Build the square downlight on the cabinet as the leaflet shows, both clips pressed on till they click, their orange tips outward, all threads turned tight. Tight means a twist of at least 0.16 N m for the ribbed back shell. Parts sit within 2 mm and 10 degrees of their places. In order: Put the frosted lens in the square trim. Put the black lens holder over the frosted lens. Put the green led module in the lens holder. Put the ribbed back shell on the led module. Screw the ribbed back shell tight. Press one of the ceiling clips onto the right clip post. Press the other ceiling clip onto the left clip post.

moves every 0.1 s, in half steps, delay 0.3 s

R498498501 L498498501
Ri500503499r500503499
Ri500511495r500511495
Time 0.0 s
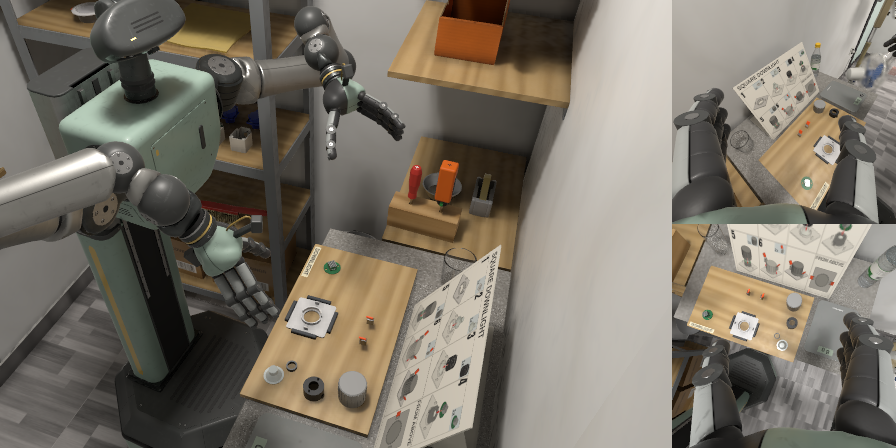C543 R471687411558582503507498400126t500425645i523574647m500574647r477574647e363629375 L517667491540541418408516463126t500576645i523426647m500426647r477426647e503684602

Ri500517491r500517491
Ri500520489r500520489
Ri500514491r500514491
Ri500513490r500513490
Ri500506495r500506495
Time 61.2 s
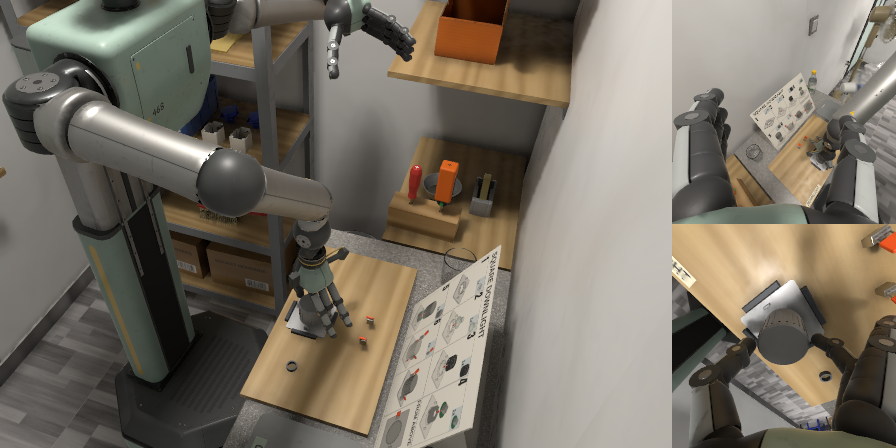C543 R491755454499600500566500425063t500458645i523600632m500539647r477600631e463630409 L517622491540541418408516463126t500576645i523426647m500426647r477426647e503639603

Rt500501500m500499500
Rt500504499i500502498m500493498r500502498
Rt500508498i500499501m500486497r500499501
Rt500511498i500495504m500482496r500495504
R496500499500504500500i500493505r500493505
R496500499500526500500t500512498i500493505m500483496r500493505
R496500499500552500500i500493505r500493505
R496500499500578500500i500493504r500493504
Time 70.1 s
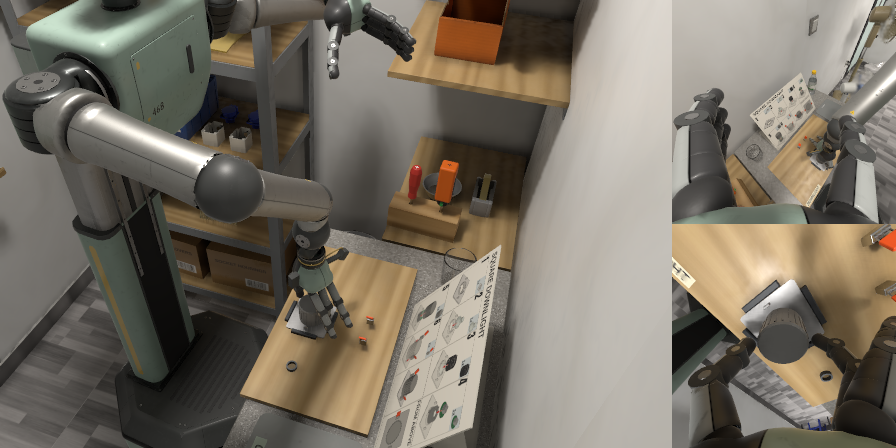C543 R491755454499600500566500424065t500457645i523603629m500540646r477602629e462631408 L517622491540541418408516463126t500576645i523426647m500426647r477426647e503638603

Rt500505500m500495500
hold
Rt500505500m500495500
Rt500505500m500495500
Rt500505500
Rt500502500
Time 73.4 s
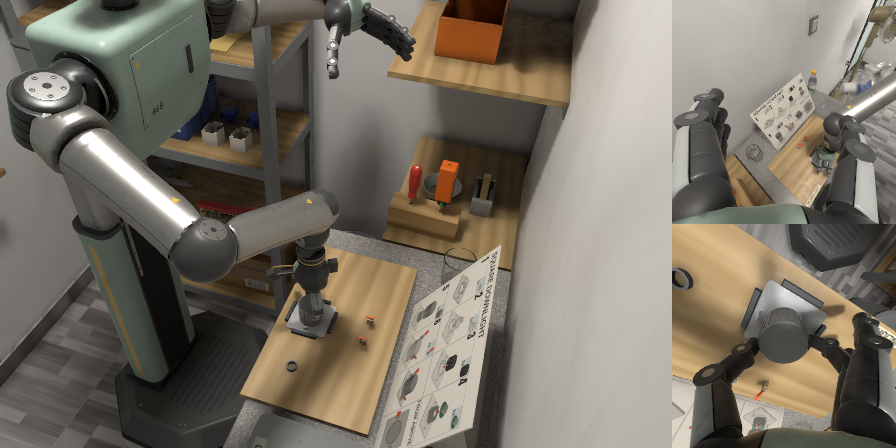C543 R491755455500600500483500599052t500464645i523582644m500534646r477580645e451656400 L517622491540541418408516463126t500576645i523426647m500426647r477426647e503638603

R499502498500544500500e507488502
R499500498500542500500
R499500498500542500500
R497500499500542500500
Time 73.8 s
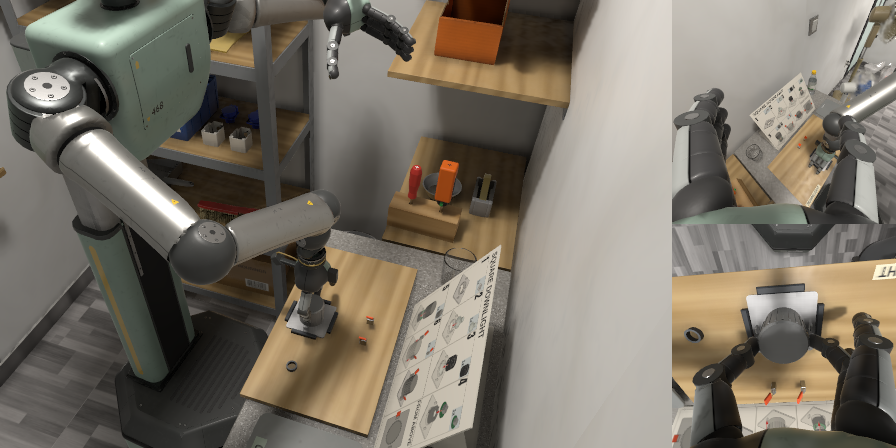C543 R491756455500600500534500594052t500464645i523582644m500534646r477580645e451656400 L517622491540541418408516463126t500576645i523426647m500426647r477426647e503638603

R498500501500542500500e500500500
R496500501500544500500e507488502
R496500501500536500500
R498500501500526500500
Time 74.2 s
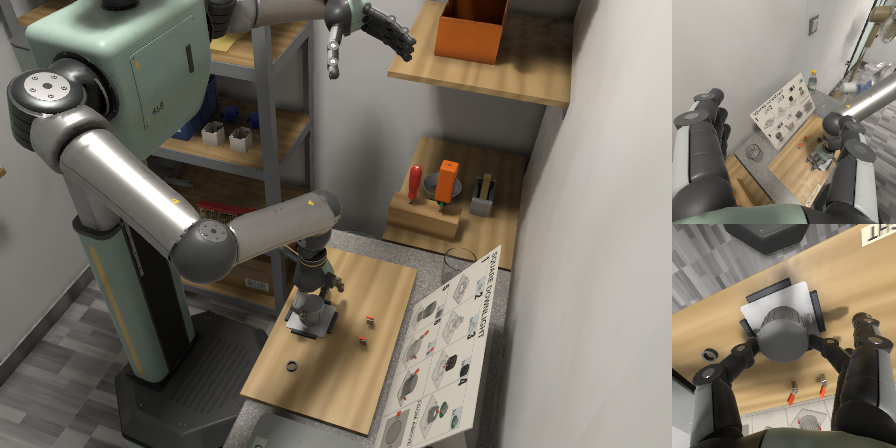C543 R491756454499600500561501579052t500464645i523582644m500533646r477580645e451656400 L517622491540541418408516463126t500576645i523426647m500426647r477426647e503638603

R497500499500516500500
hold
R497498499499504498500
hold
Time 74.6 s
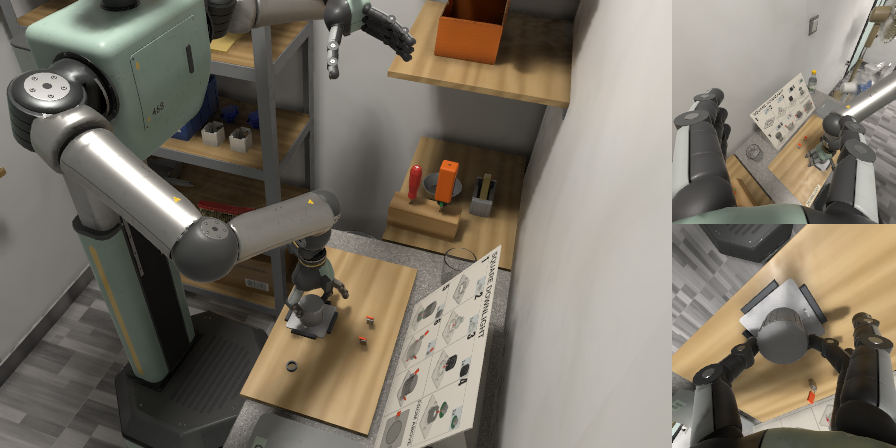C543 R491756455499600500579501562051t500464645i523582644m500533646r477580645e452655400 L517622491540541418408516463126t500576645i523426647m500426647r477426647e503638603

hold
Rt500506499m500491499
Rt500499500m500499500
Rm500501500
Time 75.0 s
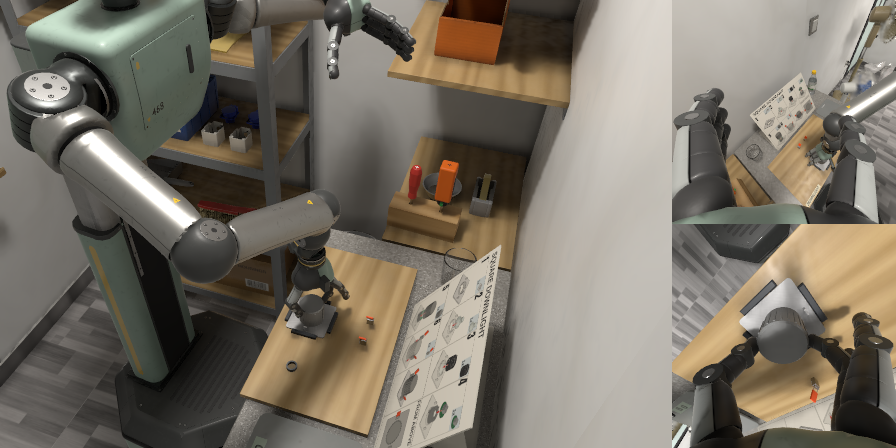C543 R491756455500600499580501560052t500463645i523582644m500533646r477580645e452656400 L517622491540541418408516463126t500576645i523426647m500426647r477426647e503638603

Rt500499500
Rm500501500
Rt500499500m500501500
Rt500495500i500501499m500505500r500501499
Rt500494500i500511493m500506500r500512493
Rt500495500i500512492m500505500r500516490
Rt500498500i500513491r500516490
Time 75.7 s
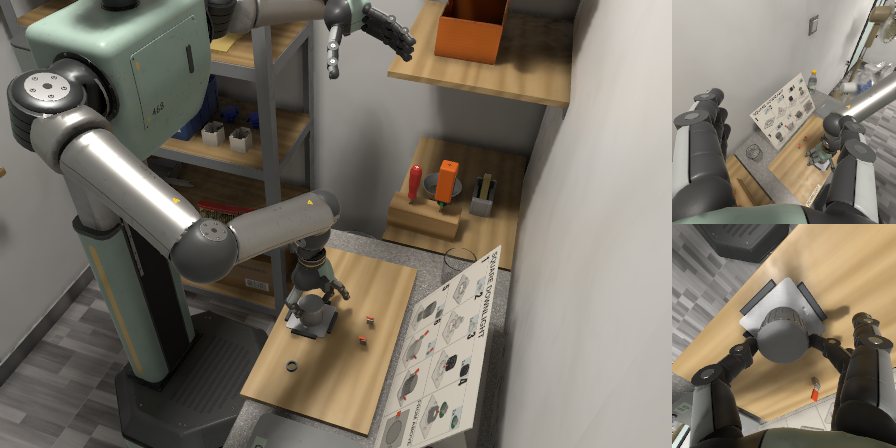C543 R491756454500600499581501559056t500461645i523582644m500536646r477580645e451656400 L517622491540541418408516463126t500576645i523426647m500426647r477426647e503638603

Ri500512491r500513491
Ri500509493r500509493
Ri500507495
Ri500504497
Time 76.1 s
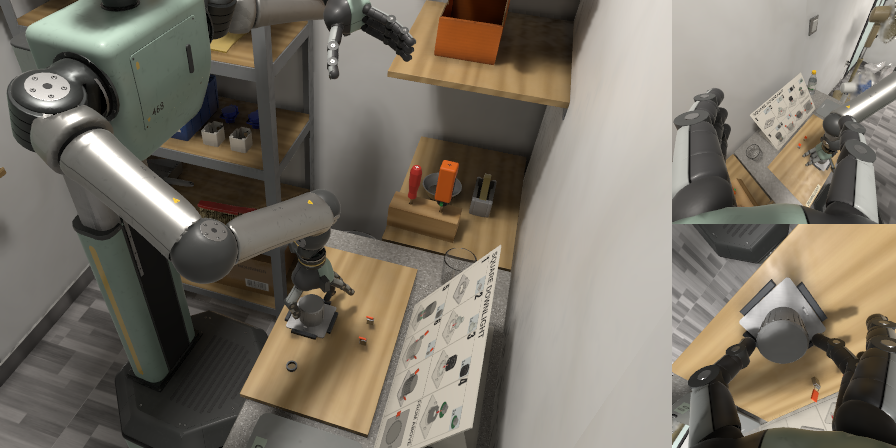C543 R491756454500600499581501559066t500457645i523594636m500541646r477595635e452656400 L517622491540541418408516463126t500576645i523426647m500426647r477426647e503638603

hold
R497490499r500501499
R497474499e508478497
R510460492502512499500e513458495
R531454481501530497500e513452495
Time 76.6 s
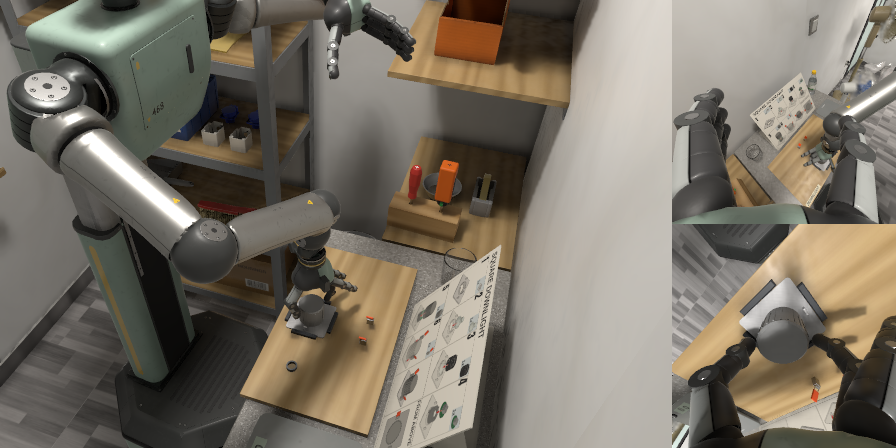C543 R491756454500600499581501559066t500457645i523603629m500541646r477602630e452656400 L517622491540541418408516463126t500576645i523426647m500426647r477426647e503638603

R552458467499550498500e515454501
R570470457501566496500e512470504
R581480451501576496500e510488509
R580488449501576496500e510500516
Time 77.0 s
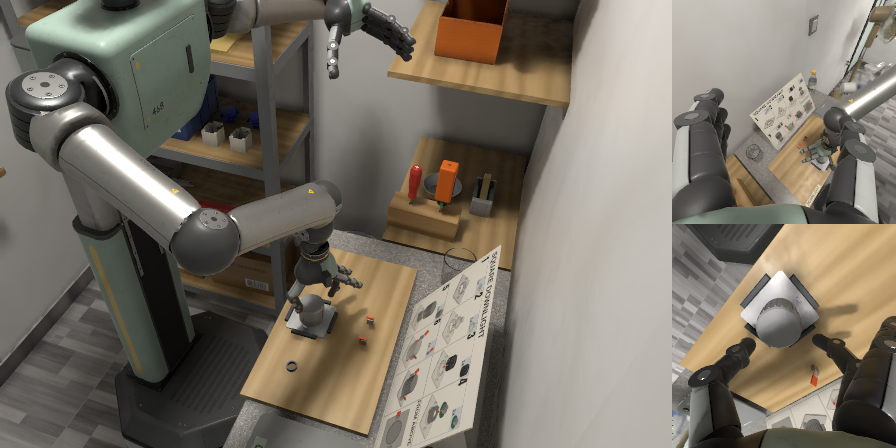C543 R495749453501600500586499550066t500457645i523603629m500541646r477602629e453648399 L517622491540541418408516463126t500576645i523426647m500426647r477426647e503638603

R569496455500566494500
R557504464500558494500
R538514474501538496500
R515520489501516497500
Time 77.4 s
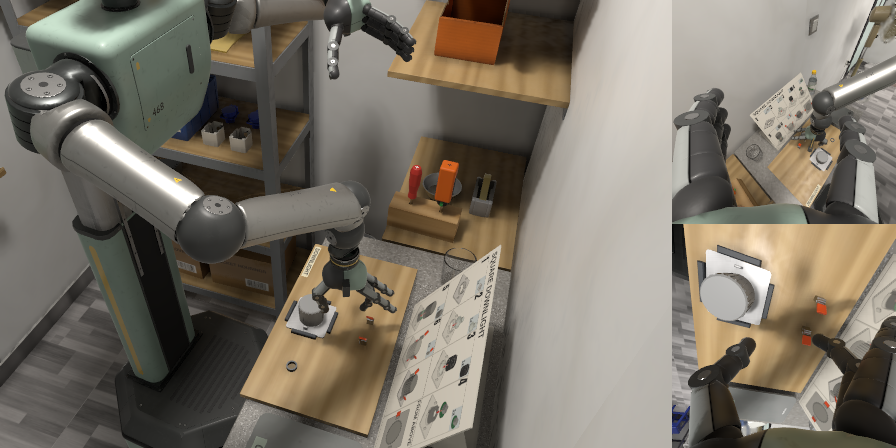C543 R511744443503600499600497499066t500457645i523603629m500541646r477603629e456644401 L517622491540541418408516463126t500576645i523426647m500426647r477426647e503639603

R501516497
R497506499499500498500
hold
hold
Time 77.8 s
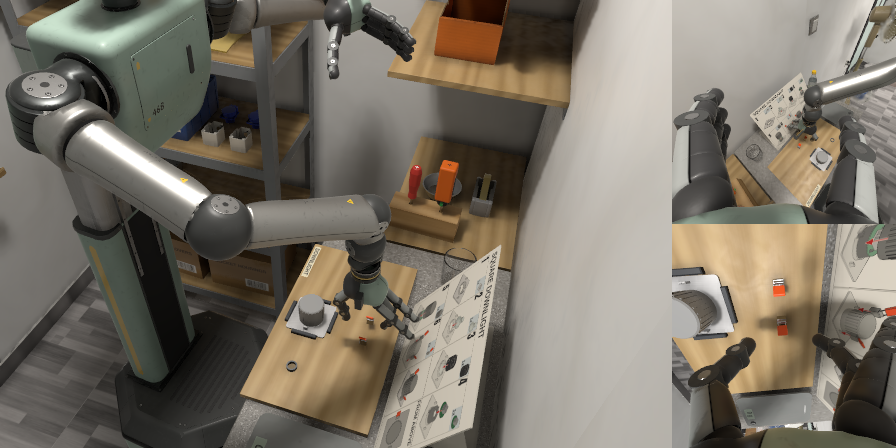C543 R520747437505600498595495470066t500457645i523603629m500541646r477603629e457647404 L517622491540541418408516463126t500576645i523426647m500426647r477426647e503638603

hold
hold
R497510499t500503500m500496500
R496522499t500507500m500493500
R496528499t500510500m500490500
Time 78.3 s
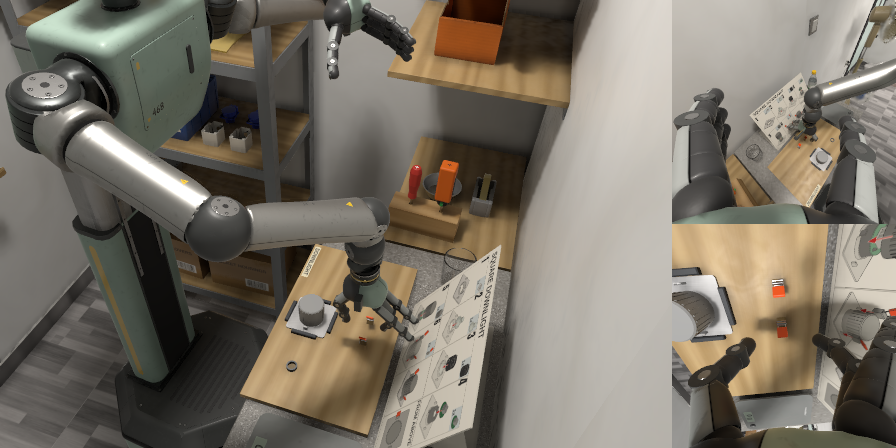C543 R520748437506600498595494470066t500457645i523603629m500541646r477603629e457648404 L517622491540541418408516463126t500576645i523426647m500426647r477426647e503638603

R496528499t500512500m500488500
R497528499t500512500m500488500
R497528499t500502500m500498500
R496528499t500505499i500498501m500492499r500497502
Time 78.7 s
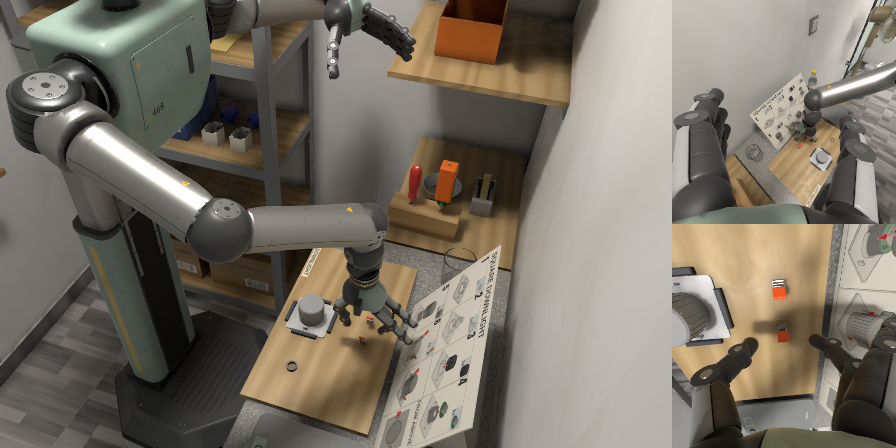C543 R520752437506600498595494470056t500462645i523603629m500535646r477603629e457650406 L517622491540541418408516463126t500576645i523426647m500426647r477426647e503638603

R496526501t500502500i500500499m500499500r500500499
R497524499t500505500i500501499m500497500r500501499
R497520499t500501500i500502499m500499500
R497510499t500505499i500499502m500492498r500500501
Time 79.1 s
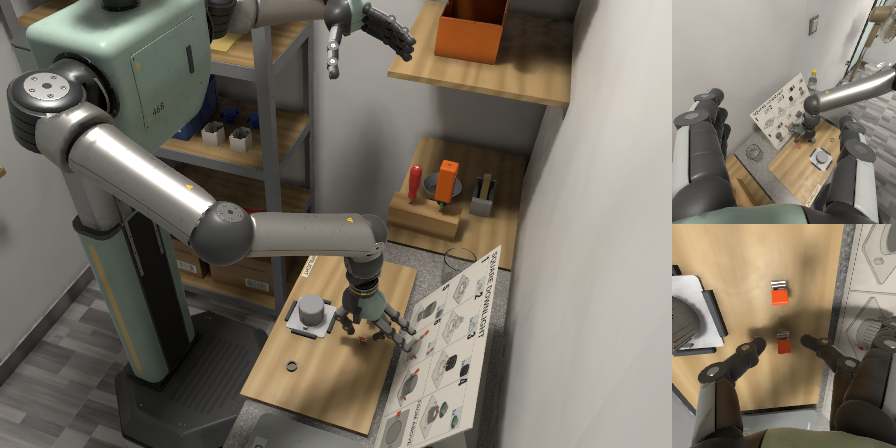C543 R520759437505600498595494470039t500470645i523602630m500527646r477602630e457654408 L517622491540541418408516463126t500576645i523426647m500426647r477426647e503638603

Rt500502500i500499501m500499500r500500501
Rt500504499i500499501m500496499r500499501
Rt500501500i500501499m500503501
Rr500501499
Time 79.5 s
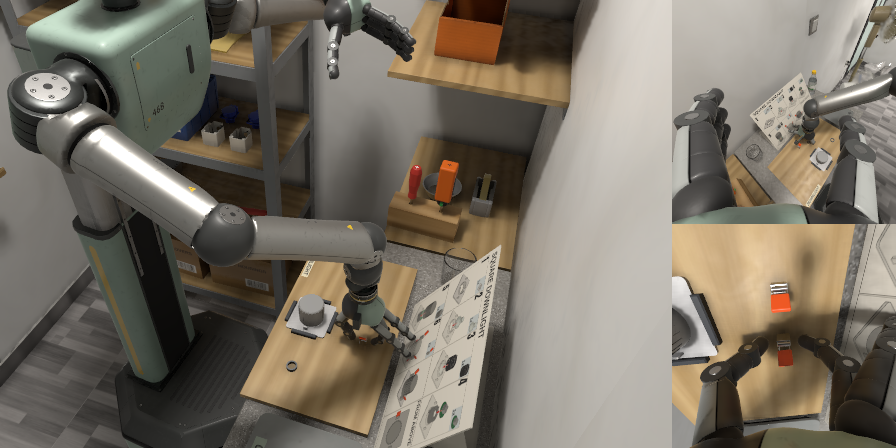C543 R520763437506600498595494470032t500473645i523603629m500523646r477603629e457656410 L517622491540541418408516463126t500576645i523426647m500426647r477426647e503638603

Rt500499501m500503501
Ri500501499
hold
Rt500501500m500499500
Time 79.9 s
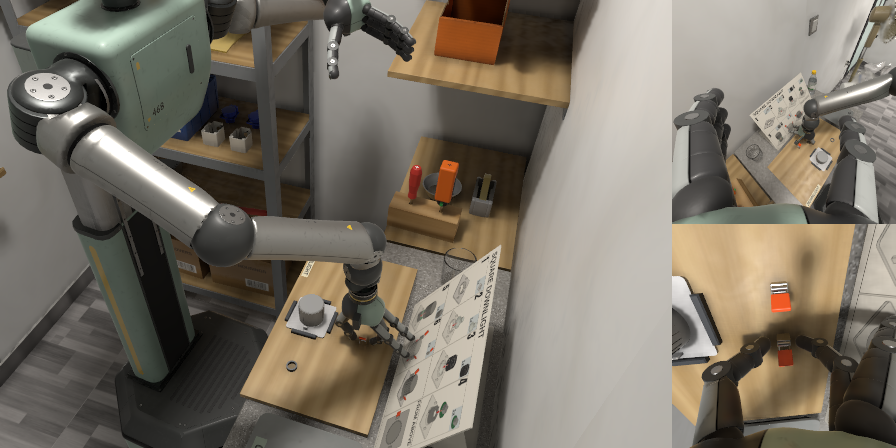C543 R520763437506600498595494470028t500475644i523602629m500521646r477600631e457656410 L517622491540541418408516463126t500576645i523426647m500426647r477426647e503638603

Rt500505500m500496500
hold
Rt500505500m500496500
Rt500505500m500496500
Rt500505500m500496500
Rt500505500m500496500
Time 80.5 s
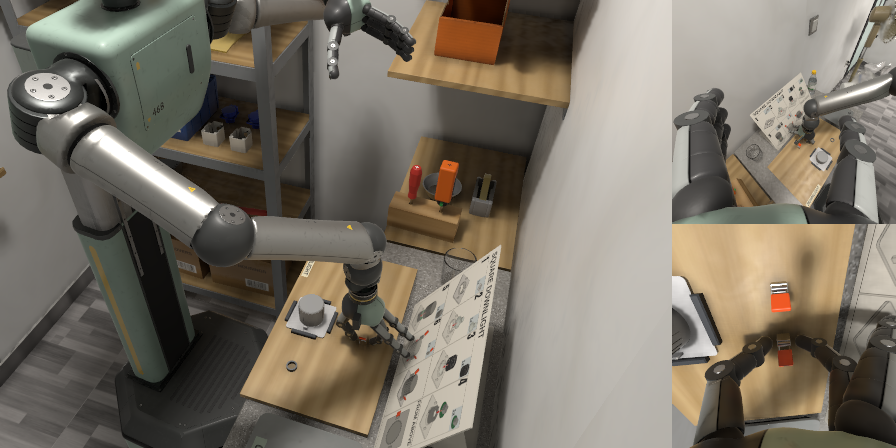C543 R520763437506600498595494470024t500478645i523601631m500520646r477601630e457656410 L517622491540541418408516463126t500576645i523426647m500426647r477426647e503638603

Rt500505500m500496500
Rt500505500m500496500
Rt500501500m500498500
Rt500509496i500500499m500487494r500500499
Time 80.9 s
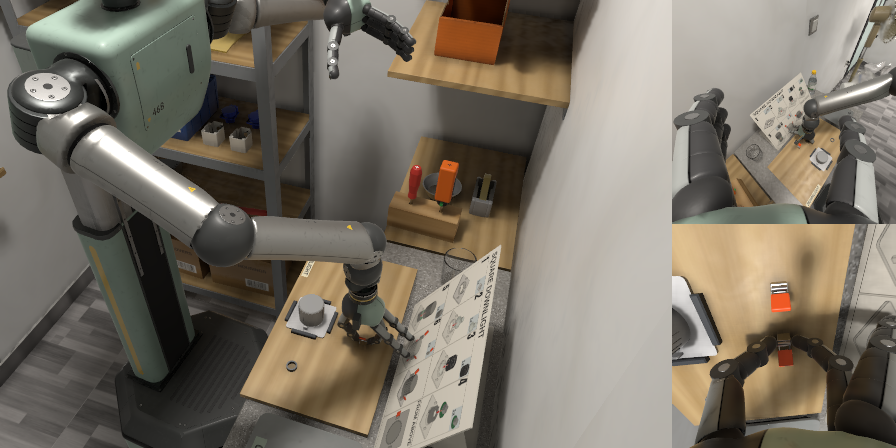C543 R520763437506600498595494470015t500483645i523601631m500516646r477601630e457656410 L517622491540541418408516463126t500576645i523426647m500426647r477426647e503638603

Rt500517491i500497502m500474486r500497502
Rt500524487i500494505m500465479r500494505
Ri500494505r500494505
Ri500495503r500495503
Ri500496503r500496503
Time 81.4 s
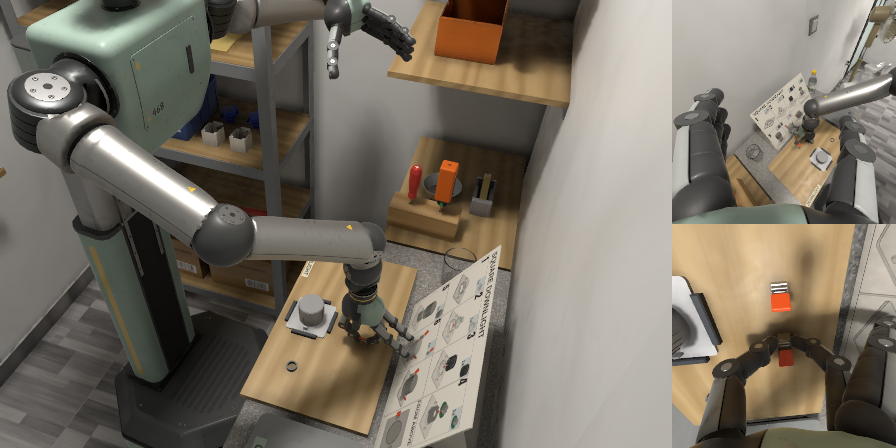C543 R520763437506600498595494470010t500485645i523599633m500514646r477599633e457656410 L517622491540541418408516463126t500576645i523426647m500426647r477426647e503638603

hold
R497496499i500495503r500495503
R497482499i500498501r500498501
R494466500e500478487
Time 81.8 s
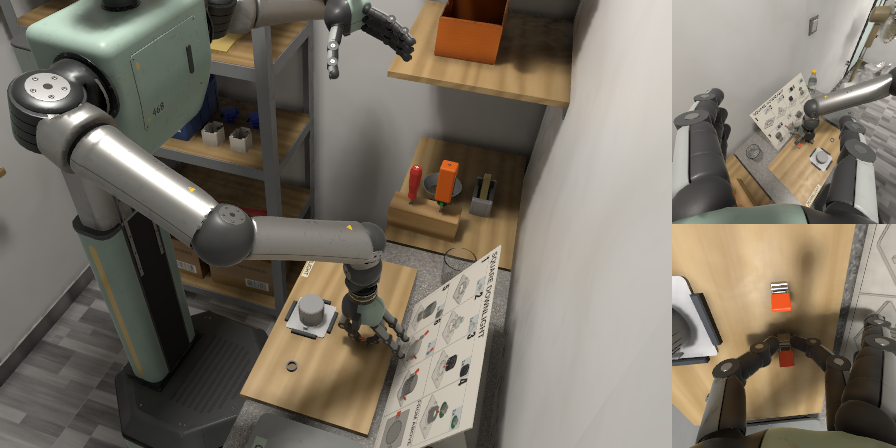C543 R520763437506600498595494470009t500486644i523591639m500513645r477591639e457657410 L517622491540541418408516463126t500576645i523426647m500426647r477426647e503638603

R470456506i500498501r500498501e491474467
R441454514i500496502r500496502e477480451
R421462516e469488447
R411468518i500496502r500496502e469490452
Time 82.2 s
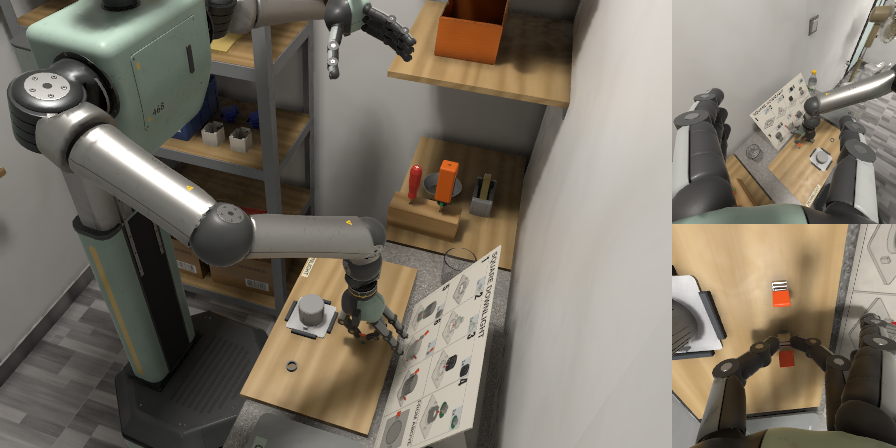C543 R519758438506600498595494470009t500486644i523588640m500513645r477588640e457654408 L517622491540541418408516464126t500576645i523426647m500426647r477426647e503638603

R405474520i500496502r500496502
R412480520
R422492518i500497502r500496502
R439502514
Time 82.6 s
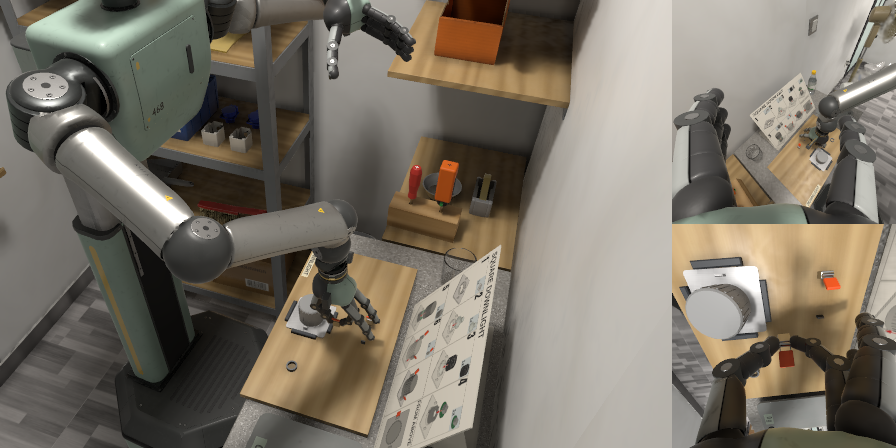C543 R502750441506600498595493470009t500486644i523583643m500513645r477584643e450651396 L517622491540541418408516464126t500576645i523426647m500426647r477426647e503638603

R464512506
R486518503i500500499r500498501
hold
hold
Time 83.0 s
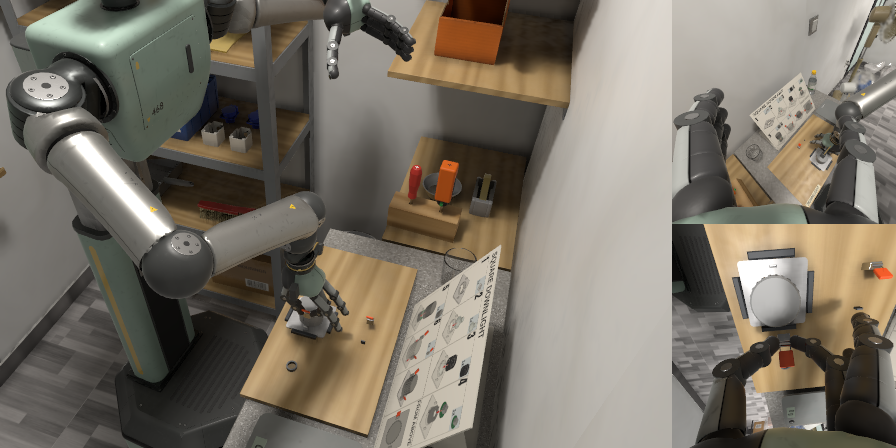C543 R488749445506600498595493470009t500486644i523581645m500513645r477580645e444652390 L517622491540541418408516464126t500576645i523426647m500426647r477426647e503639603

Ri500498501
R497500499
hold
hold
hold
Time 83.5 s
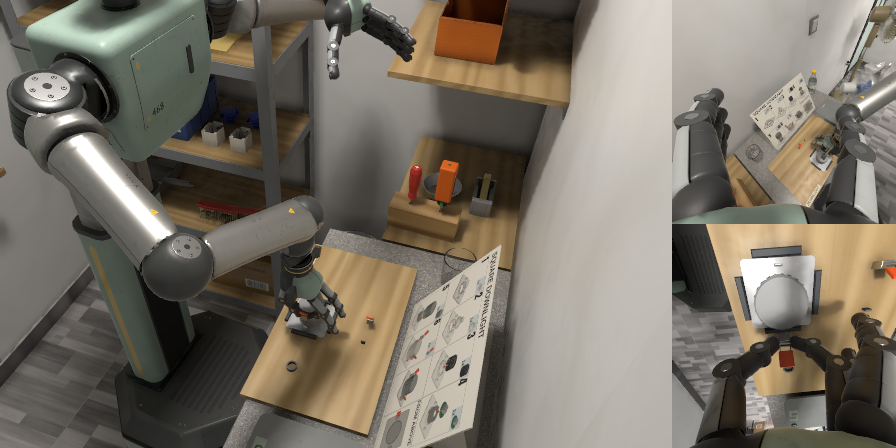C543 R487752445506600498595494470009t500486644i523580644m500513645r477578645e444654390 L517622491540541418408516463126t500576645i523426647m500426647r477426647e503638603

R499512503500502500500
R499524504
R497528503
R497524499
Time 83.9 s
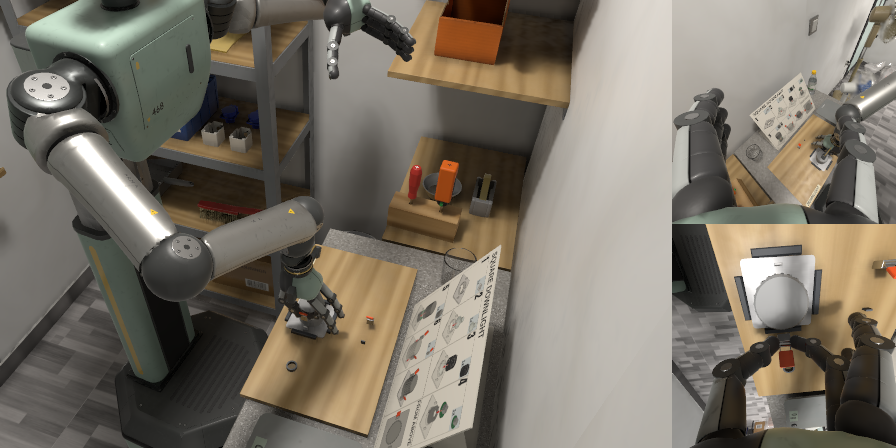C543 R487752445506600498595494470009t500486644i523578645m500513645r477578645e444654390 L517622491540541418408516463126t500576645i523426647m500426647r477426647e503638603

R497512499
hold
hold
hold
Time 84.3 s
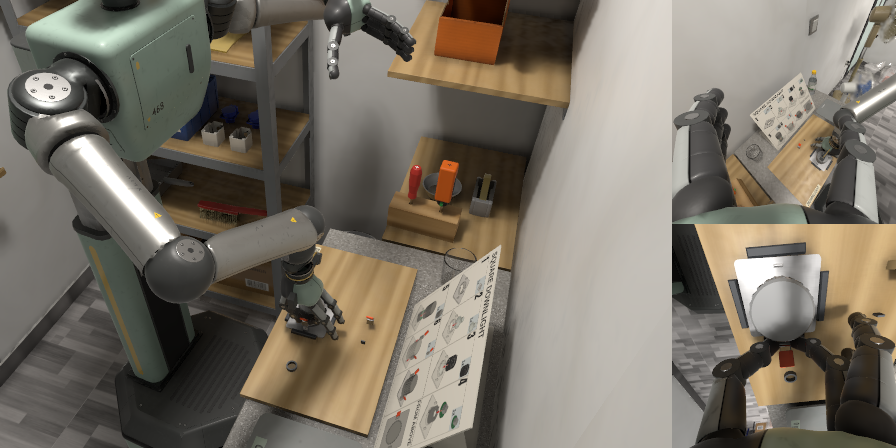C543 R487758445505600498595494469009t500486644i523578645m500513645r477578645e444657392 L517622491540541418408516463126t500576645i523426647m500426647r477426647e503638603

hold
R498502501
R497506499
R497510499
R497510499e504500505
R498510501
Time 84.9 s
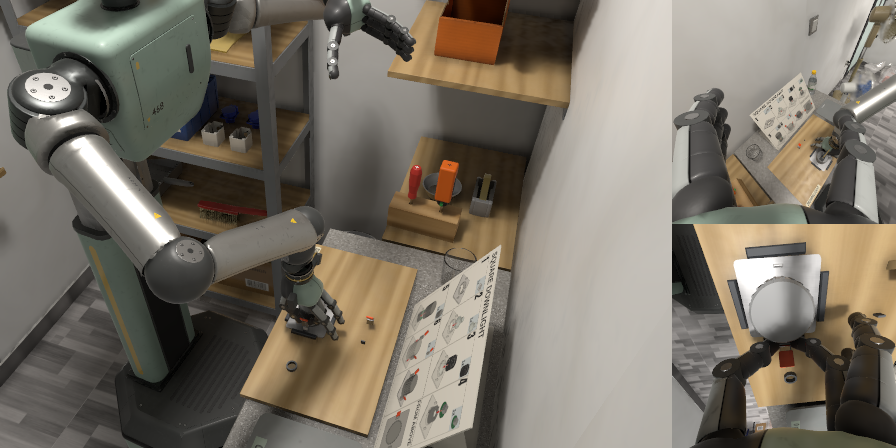C543 R487758446506600498595494469009t500486644i523578645m500513645r477578645e444657392 L517622491540541418408516463126t500576645i523426647m500426647r477426647e503638603

R498508501
hold
hold
hold
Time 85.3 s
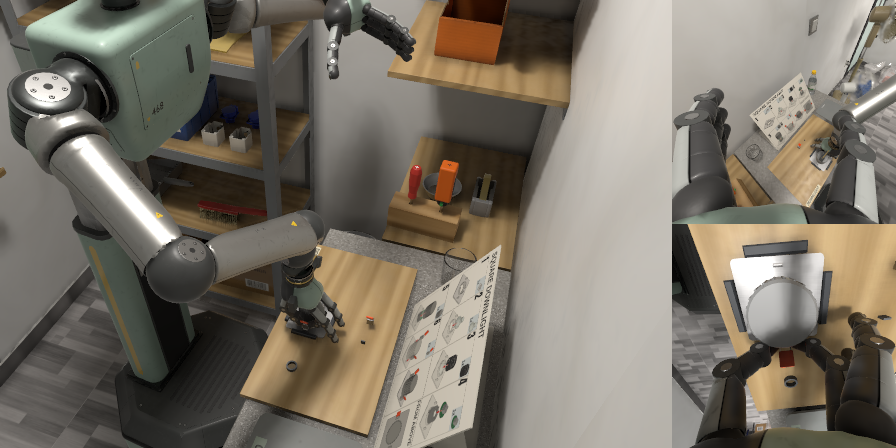C543 R487760446506600498595494469009t500486644i523578645m500513645r477578645e444658392 L517622491540541418408516464126t500576645i523426647m500426647r477426647e503638603

hold
R497500499
hold
hold
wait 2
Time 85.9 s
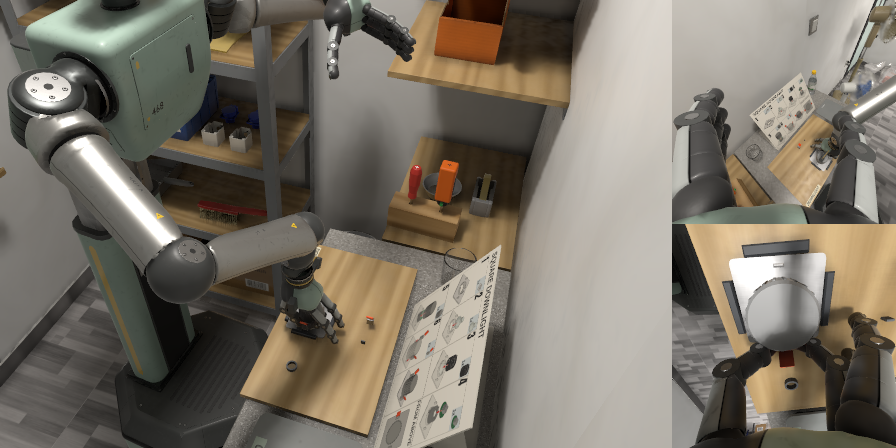C543 R487761446506600498595494469009t500486644i523578645m500514645r477578645e444658393 L517622491540541418408516463126t500576645i523426647m500426647r477426647e503638603

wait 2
R497502499
R497508499
R498512501
R497512499
R497516499
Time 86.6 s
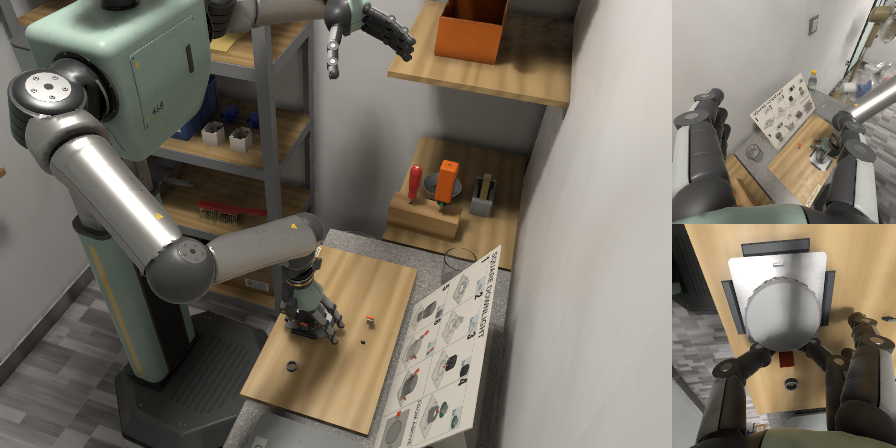C543 R487762445506600498595494469009t500487644i523578645m500514645r477578645e444658393 L517622491540541418408516463126t500576645i523426647m500426647r477426647e503638603

R497518499
hold
hold
R497506499
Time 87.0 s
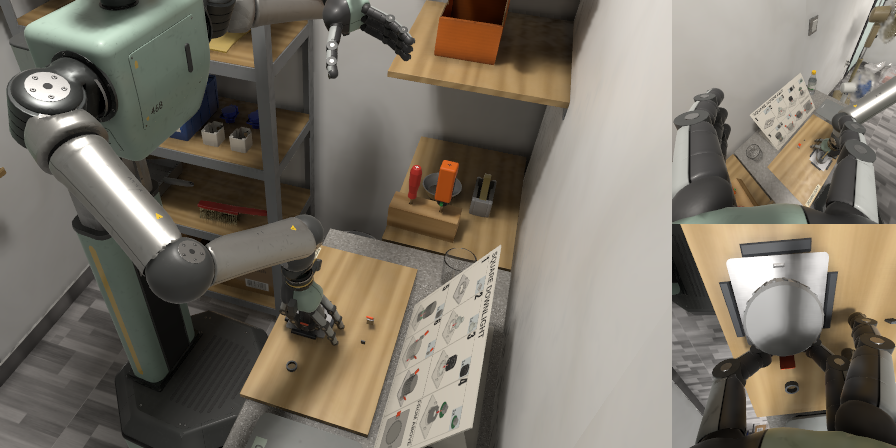C543 R487763446506600498595494469009t500487643i523578645m500514645r477578645e444659393 L517622491540541418408516463126t500576645i523426647m500426647r477426647e503638603

R497496497
R497490499
R497486499
R497486499
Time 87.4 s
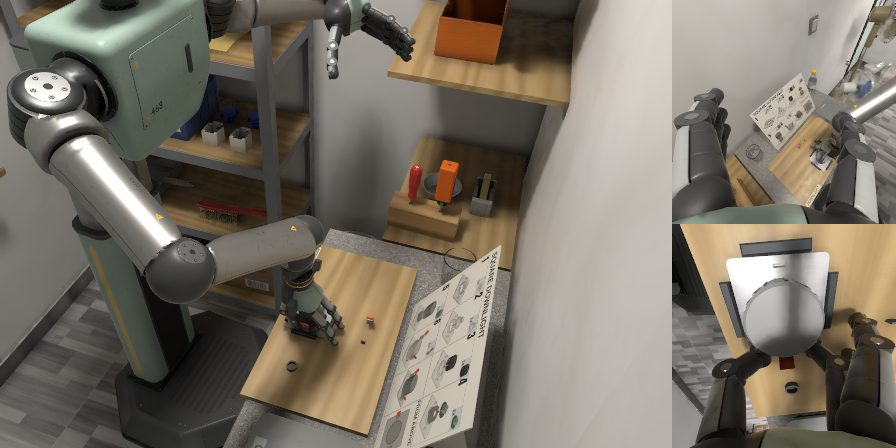C543 R487763446506600498595494470009t500487643i523578645m500513645r477578645e444660393 L517622491540541418408516463126t500576645i523426647m500426647r477426647e503639603

hold
hold
hold
hold
